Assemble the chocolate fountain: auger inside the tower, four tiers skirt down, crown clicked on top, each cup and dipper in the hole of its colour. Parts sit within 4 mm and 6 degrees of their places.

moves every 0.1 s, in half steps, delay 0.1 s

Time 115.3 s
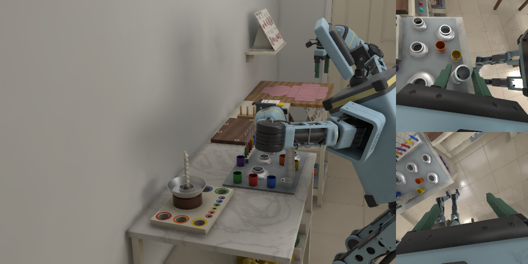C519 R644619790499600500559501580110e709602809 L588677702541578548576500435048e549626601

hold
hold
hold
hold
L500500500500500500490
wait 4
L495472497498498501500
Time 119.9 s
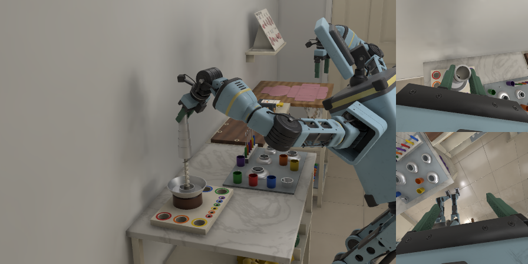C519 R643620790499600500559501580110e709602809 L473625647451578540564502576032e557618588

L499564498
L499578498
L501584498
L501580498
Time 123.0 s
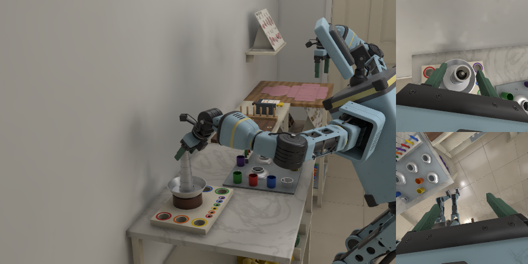C519 R644619790499600500559501580110e709602809 L473660647451578540564502577069e561631579

L543486469
L558490477501498502500
L565504500
L567518530500494500500
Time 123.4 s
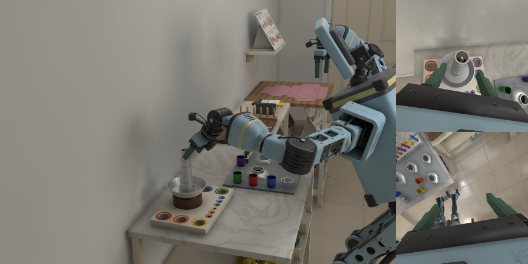C519 R644619790499600500559501580110e709602809 L483658643450577539564502577069e567632573

L568528555500492500500
L570532567501492502500
L570534569501492502500
L572534569502492501500
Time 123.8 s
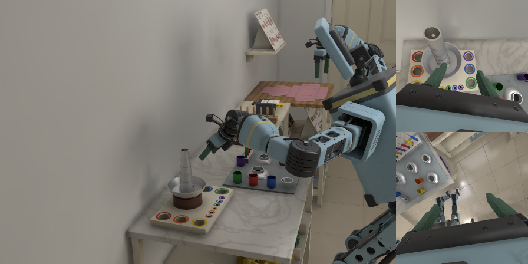C519 R644620790499600500559501580110e709602809 L498664654447576537559503581069e569634570

L572534569502492499500
Re502500499 L572534567500492500500e471490529
L572534569501492502500e464486540
L570530567501490502500
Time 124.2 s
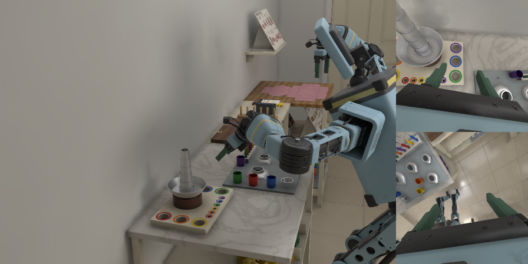C519 R644620790499600500559501580110e709602809 L513671669443575534554503584069e565633574

L572536569502490501500
L572534569502492501500
L569534565501492502500e449494590
L570532567501492502500e449494604
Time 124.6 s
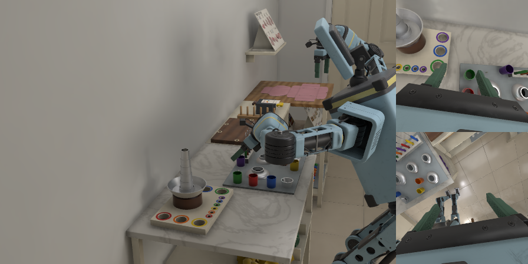C519 R644619790499600500559501580110e709602809 L529678684440574531548502588069e555632588

L572534569501492502500
L571534567500492500500
L569532565502492499500
L567534566502492501500e484520632
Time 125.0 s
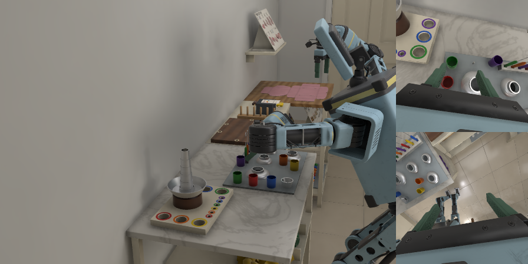C519 R644619790499600500559501580110e709602809 L544686699437573528543502590069e545632612

L559536560501492502500e494522623
L538544545501494502500e500530585
L514550525e502530543
L501532510e503518516
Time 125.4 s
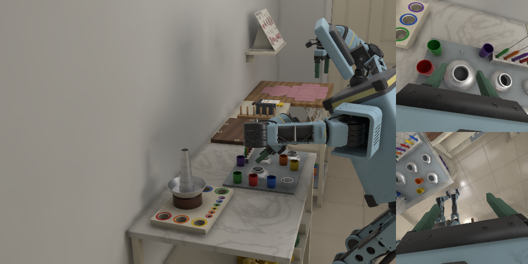C519 R644620790499600500559501580110e709602809 L555694710434571525538502593069e543638637

L501512502
hold
hold
L488520503
L479540506
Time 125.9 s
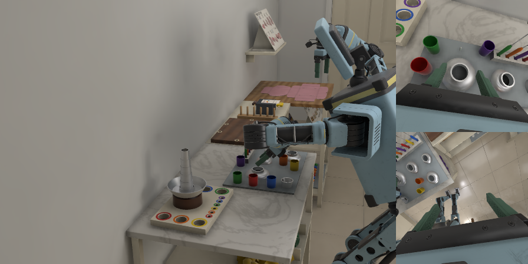C519 R644619790499600500559501580110e709602809 L555697711434571525538502592069e543640639

L485546504
L497538503
L502524501
L500508500
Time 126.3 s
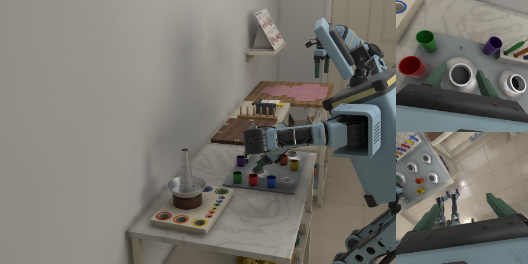C519 R643619790499600500559501580110e709602809 L552706712435571525538502592069e543645639

hold
hold
L500500500499500498480
hold
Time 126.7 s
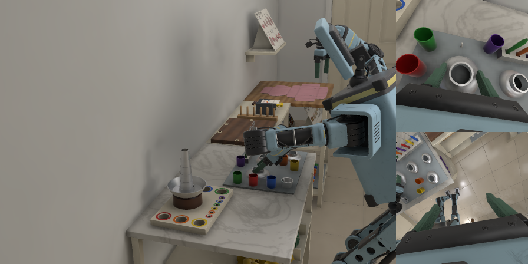C519 R644619790499600500559501580110e709602809 L552707712434571525538502592069e543646639

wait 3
L500500500500500500494
hold
hold
L498470499e497476497
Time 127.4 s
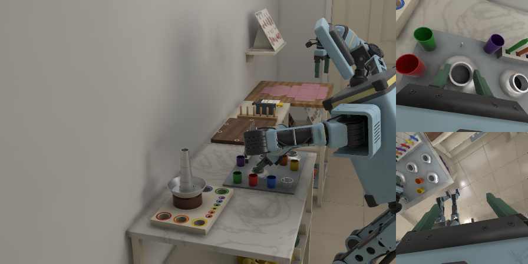C519 R644619790499600500559501580110e709602809 L552707712435572525538502592053e543646638

L493440496e497462488
L473424485500498500500e496452464
L452422470e496446437
L439424462500498500500
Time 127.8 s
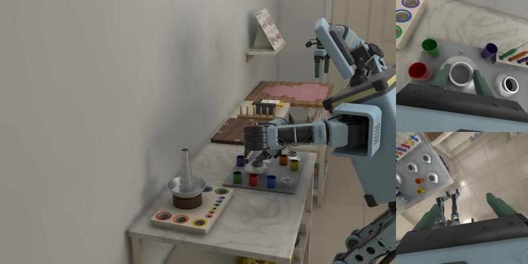C519 R644619790499600500559501580110e709601809 L549696711435572525538502593053e543639635

L433426457500496500500
L433428455
L432432451501496502500e517470422
L430436447501496502500e521476421
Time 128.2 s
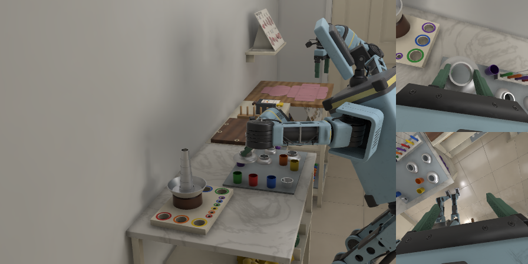C519 R644619790499600500559501580110e709602809 L536680702435572524536502593053e544630617

L432440445500496500500e522484427
L429442442500496500500e528486431
L430448439e528492433
L430448437501496502500e528498440
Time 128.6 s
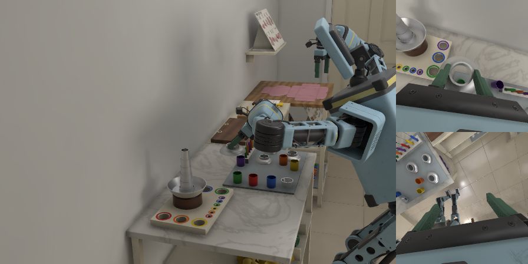C519 R644619790499600500559501580110e709602809 L520667689434572522533502594053e549626600

L430448437e527500448
L429448435500496500500e524502455
L429448435500496500500e522500462
L431450435e519500472
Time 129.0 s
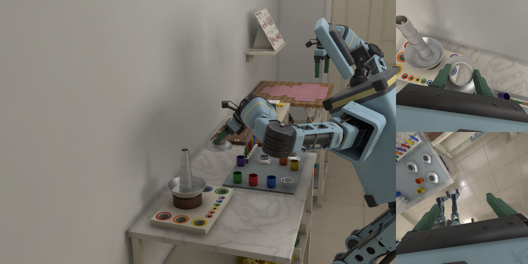C519 R644619790499600500559501580110e709602809 L505656676433572520531502595053e555626589

L432450437501496502500e516498477
L429452435
L429458435500496500500
L428474433500496500500
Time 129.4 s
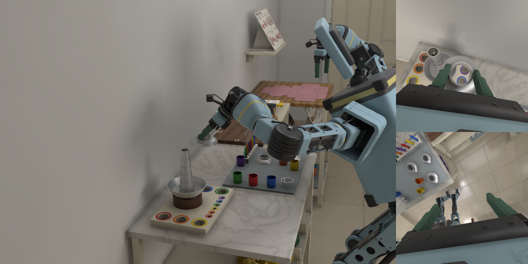C519 R644619790499600500559501580110e709602809 L492646663433572519529502596053e558626583

L431492435
L448510449
L468518468501498502500
L485514486
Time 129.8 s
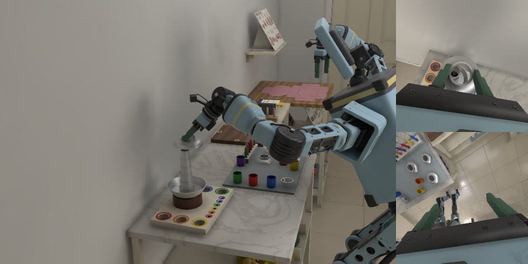C519 R643619790499600500559501580110e709602809 L476643648433572517527502596053e559627581

hold
hold
hold
L498524501499500498500
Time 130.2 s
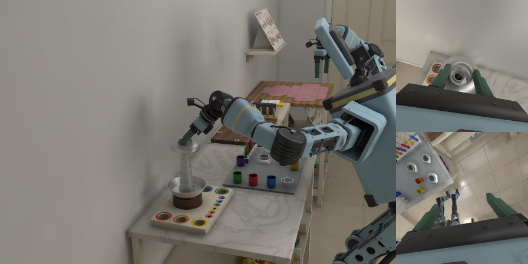C519 R644619790499600500559501580110e709602809 L474644646432572517526502597053e560627581

L498546499
L498564499
L499570498
L499574498
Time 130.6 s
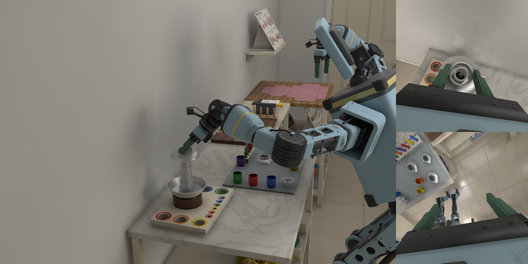C519 R643619790499600500559501580110e709602809 L473655646433572517526502596053e560630580

L500574500499500498500e502510493
L500568500e501506496
L500554500e501506498
L502532499
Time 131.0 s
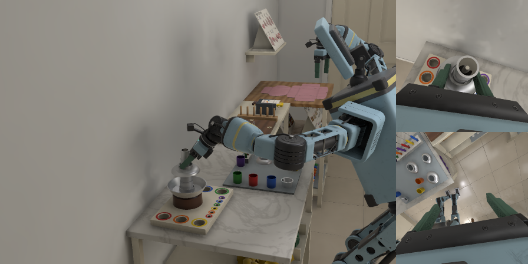C519 R643620790499600500559501580110e709601809 L473670646433573516526502596053e561632579

L502510499
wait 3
L500500500
L501502502
L501506502501500502500
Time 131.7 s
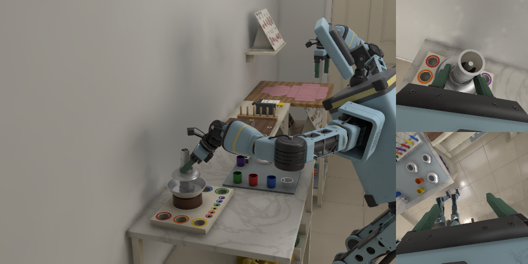C519 R644619790499600500559501580110e709602809 L473673646433573516526502596053e561633579

L501508502
L500510500
L500512500
L499512498
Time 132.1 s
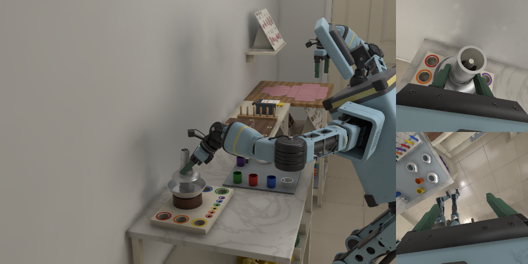C519 R644619790499600500559501580110e709602809 L473675646433572517526502596053e561633578

L499512498
L500512500
L500510500
L500510500
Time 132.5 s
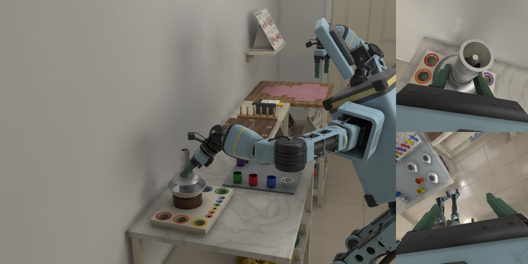C519 R644619790499600500559501580110e709602809 L473678646433572517526502596053e561634578

L500510500
L500512500
L500512500
L500510500
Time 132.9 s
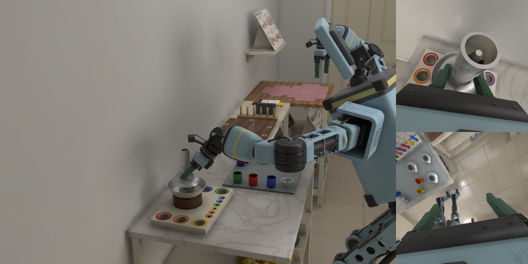C519 R644619790499600500559501580110e709602809 L473680646433572517526502596053e561634579

L500506500
hold
hold
L500502500500500500514
L500502500500500500512
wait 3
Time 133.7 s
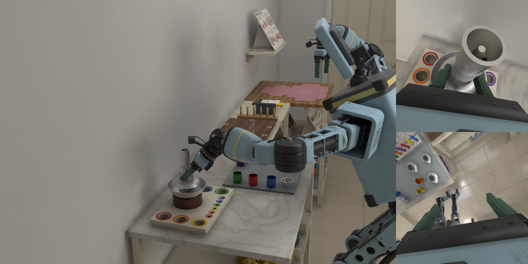C519 R644619790499600500559501580110e709602809 L473681646433572517526502596053e561635579

hold
hold
hold
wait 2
L527492492
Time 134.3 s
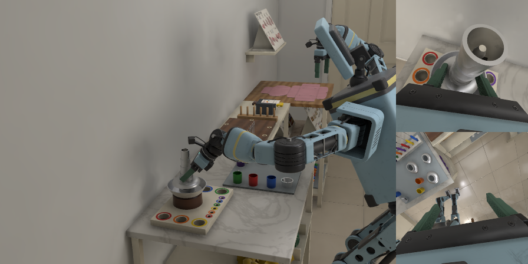C519 R644619790499600500559501580110e709602809 L473682646433572517526502596065e561635579

L557486488
L580486495
L587492514499502498500
L587500541498506499500
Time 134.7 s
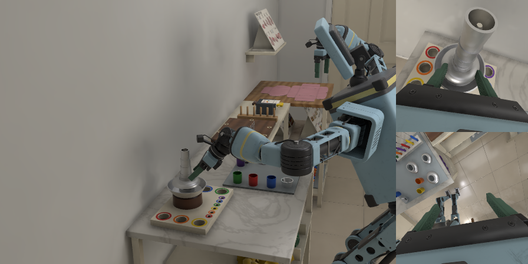C519 R644619790499600500559501580110e709602809 L484679644433572517526502596065e566635573

L582506566498510499500
L580510575499510496500
L581510576499510496500
L580508575499510498500e466490535
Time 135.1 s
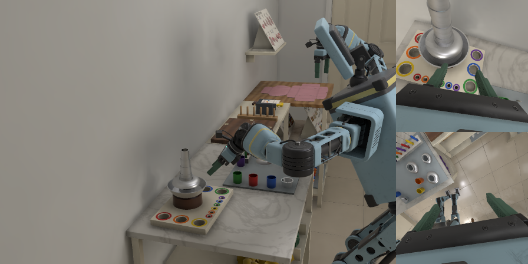C519 R644620790499600500559501580110e709602809 L502680656435573520532503595065e566635573

L580510575499510498500e465490544
L578508573499510498500e461488551
L578512573499510498500
L578508573499510498500
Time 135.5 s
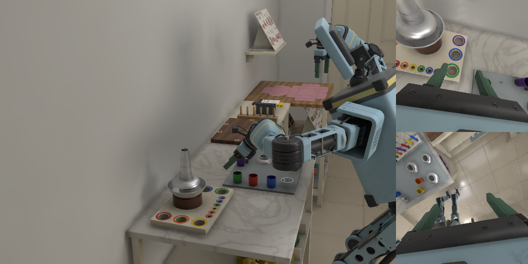C519 R644620790499600500559501580110e709602809 L519682673437574524539503592065e558634582

L580508575498510499500
L580510573498510499500
L578510575499510498500e461496597
L578510573499510496500e468494605
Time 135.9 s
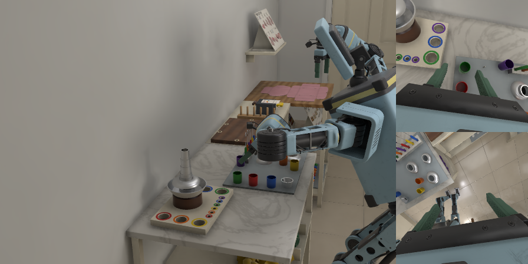C519 R644619790499600500559501580110e709602809 L537684689439574528545504589065e549633600

L578508573499510498500e474496612
L580510573499510498500e482500616
L580508575499510498500
L578508573499508498500
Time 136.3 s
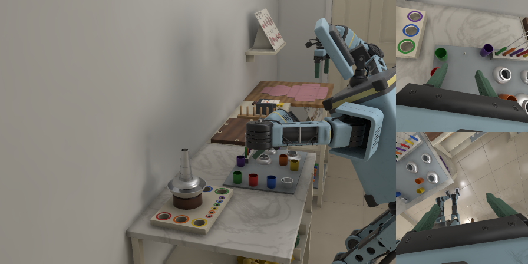C519 R643620790499600500559501580110e709602809 L554686705443575532552503585065e543632624

L580508573499510498500e509508618
L580508575499510498500e520506619
L578508573499510498500e526508609
L578508575499510498500e533510605
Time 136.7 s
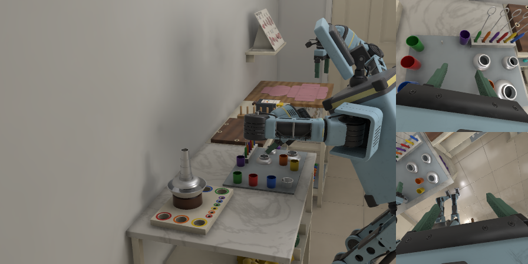C519 R643619790499600500559501580110e709602809 L571688721446576535558503582065e545634650

L580508573499510498500e539512599
L580508573499510498500e549512596
L580510575499510498500e551512589
L575510572499510498500e552514579
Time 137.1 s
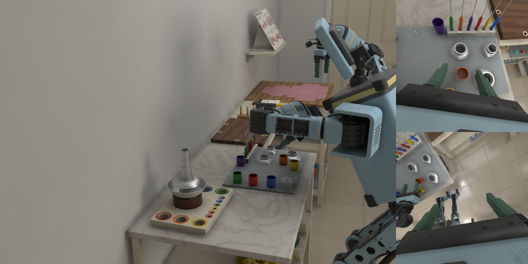C519 R644619790499600500559501580110e709602809 L589689737449577539563503577065e553636673

L567514566499510498500e551514566
L544528550e538518545
L520540534e521522523
L504530515501502498500
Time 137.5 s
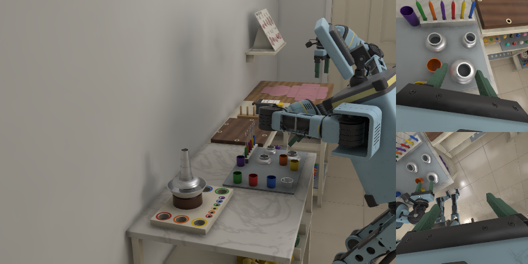C519 R644619790499600500559501580110e709602809 L602693751452578541568503574065e564640687

hold
hold
hold
R500500500 L489520512
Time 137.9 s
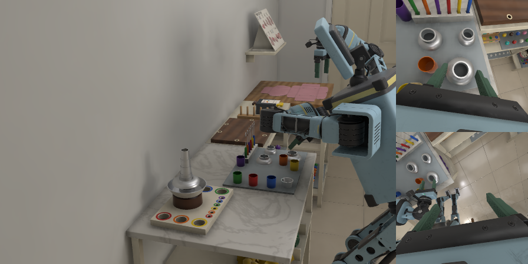C519 R643619790499600500559501580110e709601809 L603697753453578542568502573065e565642688

L481542520
L486548515
L495540506
L500524500
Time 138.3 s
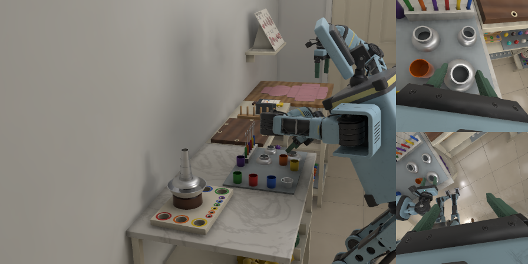C519 R643620790499600500559501580110e709601809 L600704756453578541568502573065e565646688

Le501498502
hold
hold
L500500500500500500480
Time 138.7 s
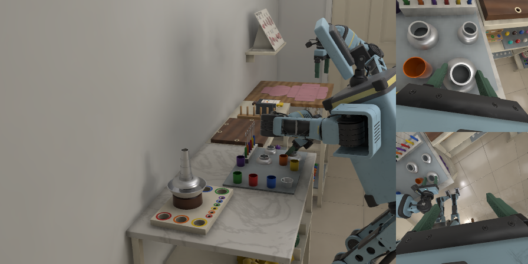C519 R643620790499600500559501580110e709602809 L600707756453578542569502573065e566647688

hold
hold
hold
hold
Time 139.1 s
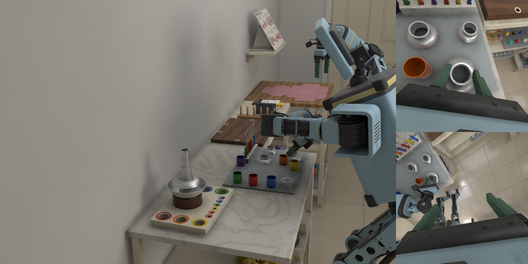C519 R643619790499600500559501580110e709602809 L600707756453578542569502573050e566647688

L500500500500500500492
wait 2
L500470500
L498440501
L491434496
L478442490499496502500e483462486
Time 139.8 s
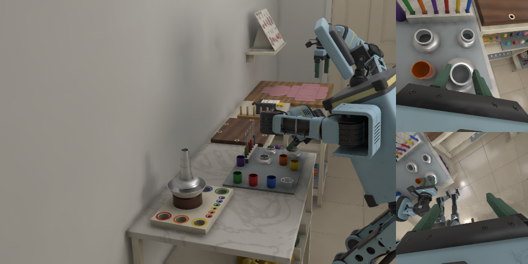C519 R643619790499600500559501580110e709602809 L600699756453578542569502573050e565644687

L457450473501494502500e470462467
L438456453500492500500e457468446
L424460439500492500500e447474424
L420460432500492500500e448474413
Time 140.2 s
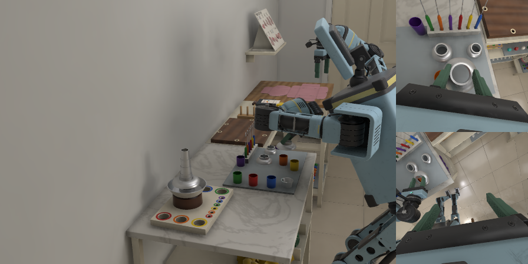C519 R644620790499600500559501580110e709602809 L590688749451578540565502576050e558636680

L420464432498492501500e453474410
L420464434498490501500e461474409
L420464432500490500500e468478403
L417462430500490500500e471476394
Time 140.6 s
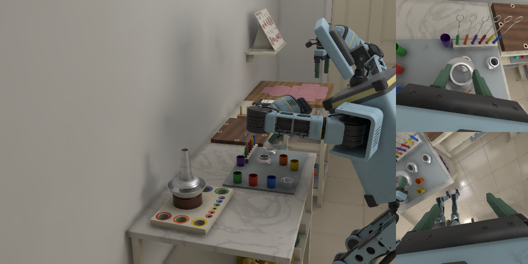C519 R644620790499600500559501580110e709602809 L572680734449578536560502580050e548631661

L419462430500492500500
L420462432500492500500
L420464432498490501500
L420462432498490501500e503482403
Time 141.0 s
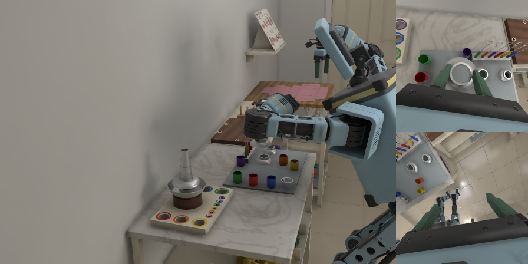C519 R643619790499600500559501580110e709602809 L554672718447578533555502584050e543627637

L420462432500490500500
L420464432500492500500
L418464432500492500500
L420462434501490502500
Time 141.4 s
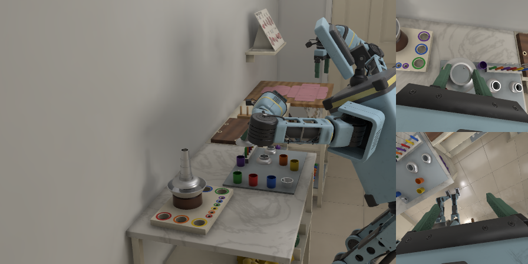C519 R643620790499600500559501580110e709601809 L536664703445579529549503587050e545625616

Re502500499 L420462432501490502500e523494429
L417460430500490500500
L420460432500492500500
L420462432498492501500
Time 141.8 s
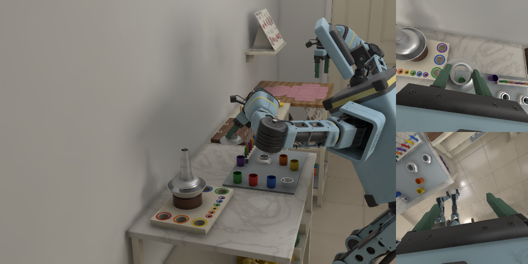C519 R644620790499600500559501580110e709601808 L519656688443578525543502590050e549625600

L420462432500490500500
L420462432500490500500
L417462430501490502500e516496475
L418462432501492502500e513494480
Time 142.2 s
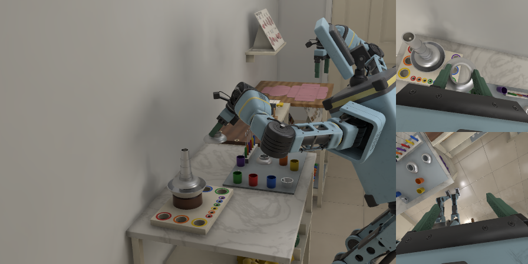C519 R643620790499600500559501580110e709601808 L501647673442579521537503593050e553626591

L420462432500492500500e509494487
L419466430500490500500e505492494
L424484426499490502500
L433506426499492502500
